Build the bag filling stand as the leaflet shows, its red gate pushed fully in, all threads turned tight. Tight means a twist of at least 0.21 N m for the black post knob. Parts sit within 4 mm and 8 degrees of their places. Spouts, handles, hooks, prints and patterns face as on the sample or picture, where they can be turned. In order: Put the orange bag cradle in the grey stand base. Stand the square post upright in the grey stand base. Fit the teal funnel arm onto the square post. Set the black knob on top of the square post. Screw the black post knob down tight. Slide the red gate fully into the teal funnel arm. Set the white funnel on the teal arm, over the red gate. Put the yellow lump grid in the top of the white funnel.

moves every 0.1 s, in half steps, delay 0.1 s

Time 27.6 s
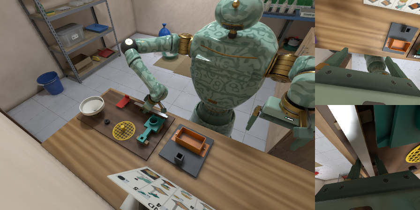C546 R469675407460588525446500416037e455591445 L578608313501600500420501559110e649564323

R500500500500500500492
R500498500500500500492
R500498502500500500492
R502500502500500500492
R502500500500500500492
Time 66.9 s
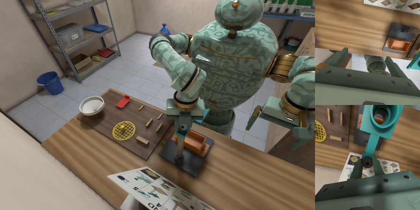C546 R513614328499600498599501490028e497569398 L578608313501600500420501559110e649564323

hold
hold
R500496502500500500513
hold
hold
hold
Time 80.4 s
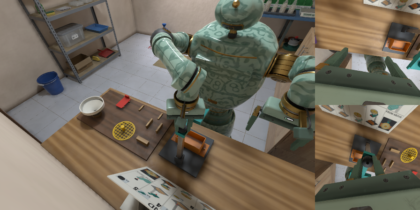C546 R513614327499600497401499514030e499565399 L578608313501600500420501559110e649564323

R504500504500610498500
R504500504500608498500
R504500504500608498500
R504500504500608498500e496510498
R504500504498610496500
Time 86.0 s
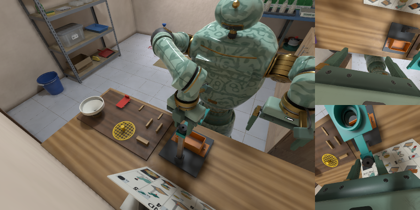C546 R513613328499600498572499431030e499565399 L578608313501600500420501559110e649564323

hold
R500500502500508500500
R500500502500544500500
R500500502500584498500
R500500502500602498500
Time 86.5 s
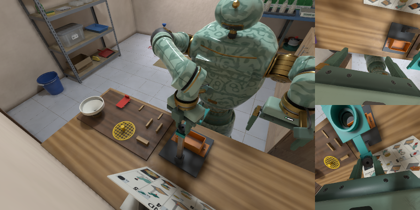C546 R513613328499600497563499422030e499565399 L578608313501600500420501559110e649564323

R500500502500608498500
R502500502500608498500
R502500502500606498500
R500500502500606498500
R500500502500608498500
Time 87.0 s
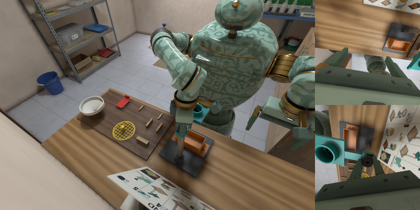C546 R513613328499600497472497404030e499565399 L578608313501600500420501559110e649564323

R500500504500608498500
R502500504500608498500
R502500504500608498500
R502500504500608498500
R502500504500606498500
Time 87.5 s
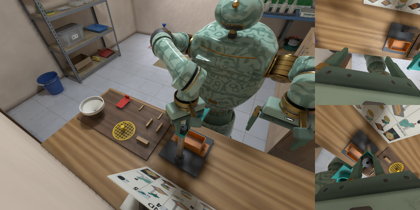C546 R513614327499600497404498472030e499565399 L578608313501600500420501559110e649564323

R502500504500608498500
R504500504500608498500
R504500504500606498500
R504500504500606496500
R504500504500606496500
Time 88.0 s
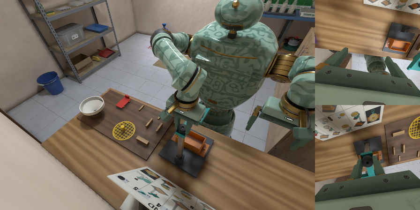C546 R513614328498600497424500565030e499566399 L578608313501600500420501559110e649564323

R504500504500608496500
R504500504498608498500
R504498504498608498500e492508501
R504498502500608496500
R504498502498608496500
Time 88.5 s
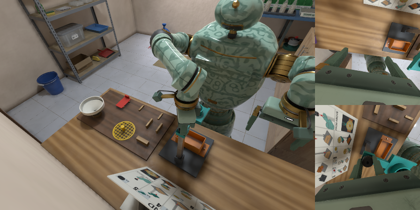C546 R513614328498600498512503599030e498566399 L578608313501600500420501559110e649564323

R504498502498608498500
R502498502498608498500
R502498502498606496500
R502498502498606496500
R502498502498602498500
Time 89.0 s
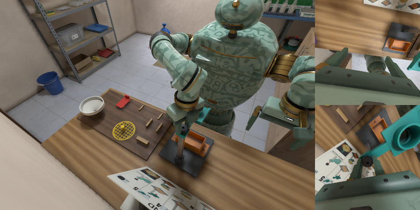C546 R513614328499600498589502545030e498568399 L578608313501600500420501559110e649564323

R502498502500564498500
R500498502500524498500
hold
hold
hold
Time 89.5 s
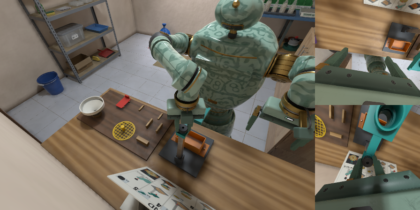C546 R513614328499600497600501498030e497568399 L578608313501600500420501559110e649564323

hold
R502498502500500500511
hold
hold
hold
R500500500502476500500
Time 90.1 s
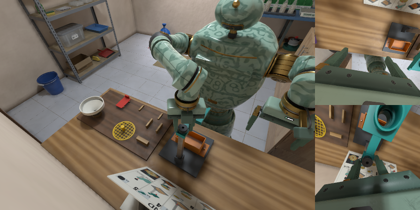C546 R513614328499600497600501498041e497568399 L578608313501600500420501559110e649564323

R500500502502432500500
R500498502500402502500
R500498502500392502500
R500498502502390502500
R500498500502390502500
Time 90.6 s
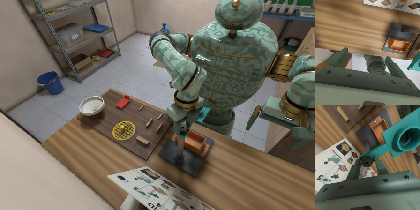C546 R513614328499600498576502565041e498568399 L578608313501600500420501559110e649564323

R500498500500392502500
R502498502500390502500
R500498502500390502500
R500500502502390502500
R500500502502392502500
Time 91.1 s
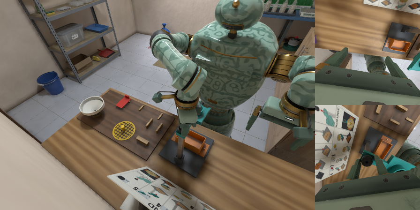C546 R513614328499600498486502599041e498567399 L578608313501600500420501559110e649564323

R500498500500390502500
R500498500500390502500
R500498502500390502500
R502498502500392502500
R500498502502390502500
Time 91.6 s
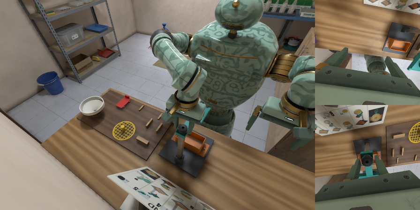C546 R513614328499600498408500540041e499566399 L578608313501600500420501559110e649564323

R500498500502390502500
R500498500500390502500
R502500502500390502500
R500498502502392502500
R500498500502392502500
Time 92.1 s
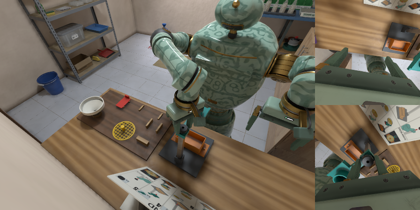C546 R513614328499600498418497443041e499565399 L578608313501600500420501559110e649564323

R502498500500390502500
R502500502500390502500
R500498502502390502500
R500498502502390502500
R500498502502390502500
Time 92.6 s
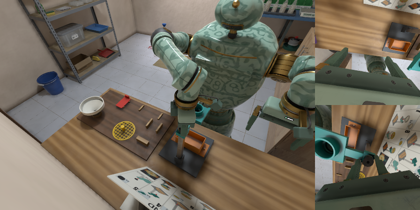C546 R513613328499600498504498400041e499565399 L578608313501600500420501559110e649564323

R500500502502414500500
R500500500500458500500
hold
hold
R500498502500500500480
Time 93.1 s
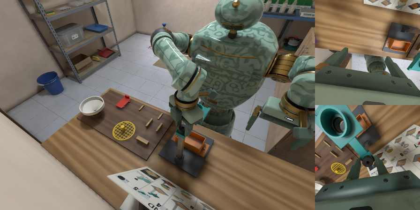C546 R513614328499600497551498414041e499565399 L578608313501600500420501559110e649564323

hold
hold
hold
R500498502500518500500
R500498502500550500500
R500498502500574500500
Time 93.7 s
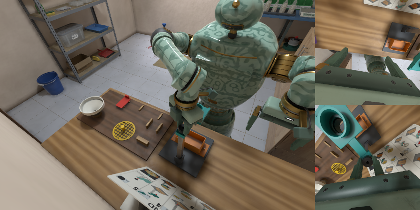C546 R513614328499600497547498412028e499565399 L578608313501600500420501559110e649564323

R500498502500580498500
R500498502500580498500
R502498504500582498500
R502498504500564500500
R502498502500532500500
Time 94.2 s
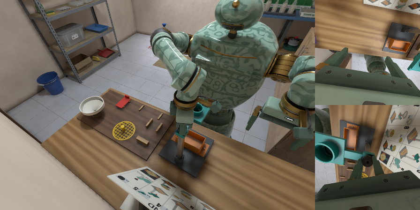C546 R513614328499600497477497403028e499565400 L578608313501600500420501559110e649564323

hold
hold
R500498504502518500500
R500498504500532500500
R500498504500526500500
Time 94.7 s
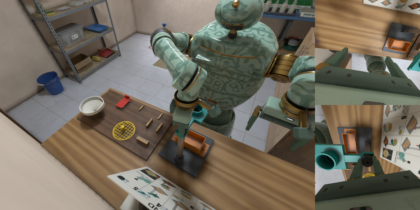C546 R513614327499600497458497410029e499565399 L578608313501600500420501559110e649564323

hold
hold
R502498502500502500513
hold
hold
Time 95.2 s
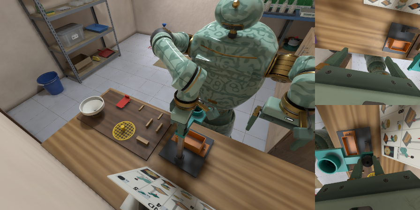C546 R513614328499600497452497413036e499565399 L578608313501600500420501559110e649564323

R500498502500502500500
hold
R500488502
R498474504
R490460517
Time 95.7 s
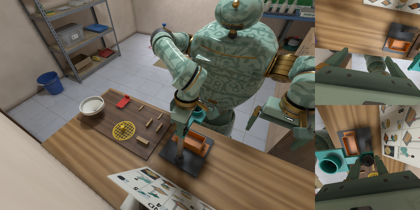C546 R513613328499600497451497413042e499565400 L578608313501600500420501559110e649564323

R478458533
R460484557
R446520577502502498500
R437540586
R437544586502502500489
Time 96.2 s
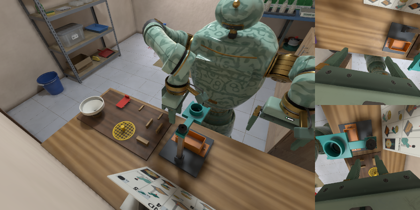C546 R505608339499600497450497413042e488560410 L578608313501600500420501559110e649564323

R441544585
R441544585
R439544585
R439544585
R439544583502502500500
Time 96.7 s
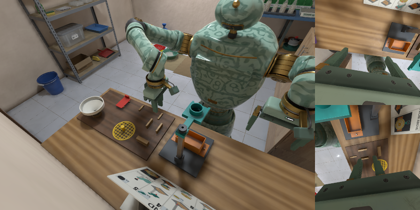C546 R489620361499600498449498414031e468564431 L578608313501600500420501559110e649564323

R439544585
R441542585
R441542583500502500500
R441544583
R439544583502502500500
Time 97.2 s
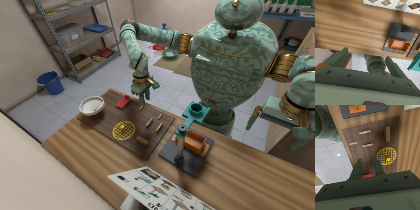C546 R473632384499600498448498414031e458572455 L578608313501600500420501559110e649564323

R439542583
R439542583
R439542585
R439540585502502500500
R439536583
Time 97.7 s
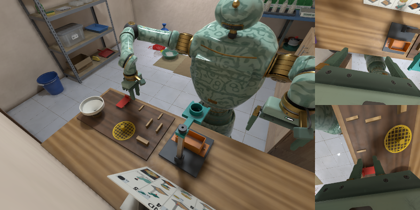C546 R457645406500600498447498415031e456583479 L578608313501600500420501559110e649564323

R437532586
R439528583
R444522575
R454516560502502500500
R469508542
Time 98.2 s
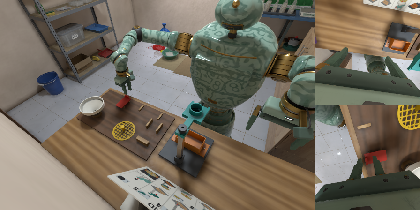C546 R442653428501600498447499415031e462596498 L578608313501600500420501559110e649564323

R482502522
R493500509
hold
hold
R498506502
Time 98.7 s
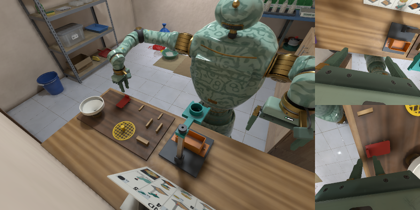C546 R437655434501600499446500416031e463598501 L578608313501600500420501559110e649564323

R498518502500500502500
R498534502
R496546502
R498552502
R500550500
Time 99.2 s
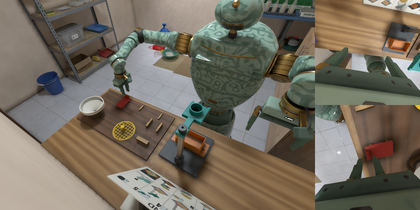C546 R436663434500600500446500416031e463599501 L578608313501600500420501559110e649564323

R500536500
R500522500
hold
R500502500
R500500500
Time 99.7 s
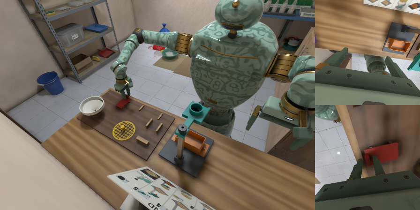C546 R436670434500600499446499416031e463599500 L578608313501600500420501559110e649564323

R502500502500500500470
hold
R500498500
hold
hold
hold
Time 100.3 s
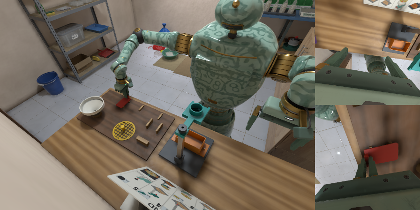C546 R436670434500600500446500416009e463599500 L578608313501600500420501559110e649564323

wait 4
R500488500
R500474500
R504454500
R511434495
R533426486
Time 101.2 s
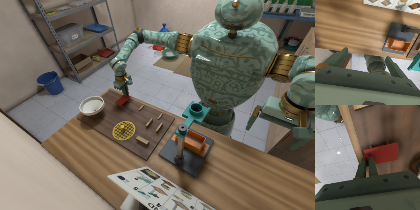C546 R437663434500600499446499416009e463599501 L578608313501600500420501559110e649564323

R556426476
R573434466500502500500
R582442461
R586446460500502500500
R586448460
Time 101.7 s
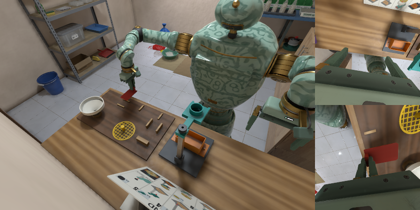C546 R453646426499600499445499416009e462596499 L578608313501600500420501559110e649564323

R586448460
R586448460500502498500
R586448460
R588448460
R586448460
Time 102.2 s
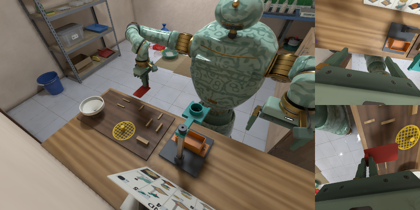C546 R476632415499600499444499417009e458586486 L578608313501600500420501559110e649564323

R586448460498502498500e500446428
R586446460e507442423
R586448460e513444418
R588450458500502498500
R590452458
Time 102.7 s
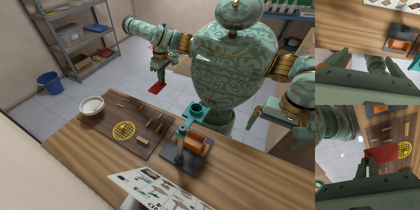C546 R498618404498600499443498418009e458571466 L578608313501600500420501559110e649564323

R592460455
R596466455498502498500
R598476455
R599484453
R599494453
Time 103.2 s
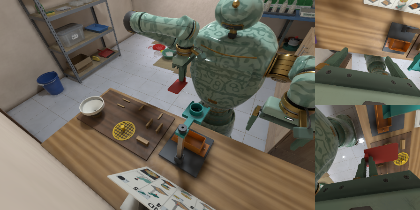C546 R522609392498600499442498418009e467560441 L578608313501600500420501559110e649564323

R599502453498502500500
R594506457
R584508460
R563506471
R544506479
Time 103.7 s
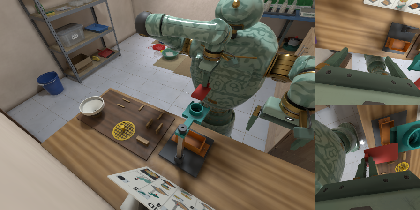C546 R546609381497600498441497419009e483556418 L578608313501600500420501559110e649564323

R525504489
R509500495500502498500
hold
R502500500
R502500502
